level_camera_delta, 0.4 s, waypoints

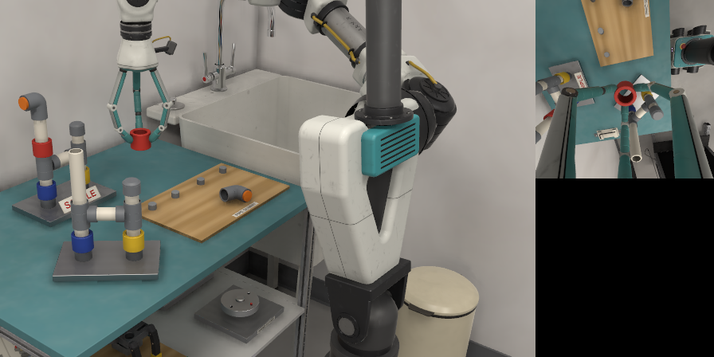R -236 528 1307, 0 100 1, 24 0 -97, 35, tips 0 -23 198, 21 13 199, -21 12 199. Base. Camera 759, 2 43 90, 100 -5 0

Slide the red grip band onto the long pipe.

R403445369500500500485t500516495i478487492m522487492 B500500500
